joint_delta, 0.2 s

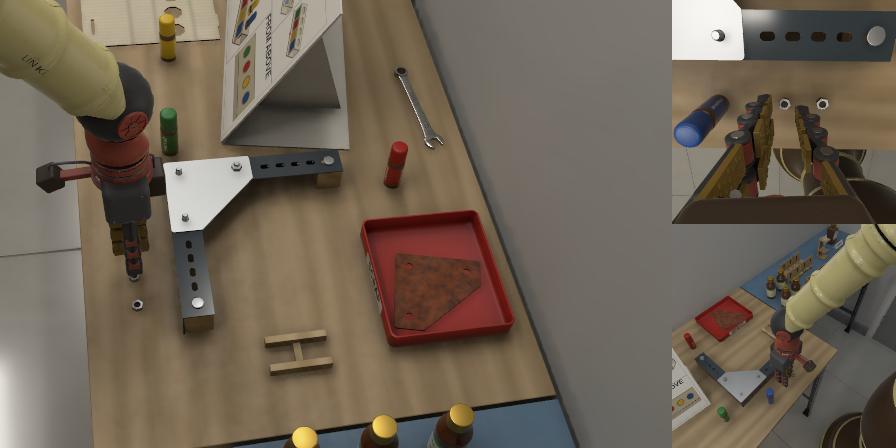R joints -49 8 40 101 0 31 22, 344 363 60, 0 1 -100, 45 -90 0, 22. Torso joints 199. Camera 634 -288 1079, -4 60 -80, 97 20 11

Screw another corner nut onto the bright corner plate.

R501514508496502485372501
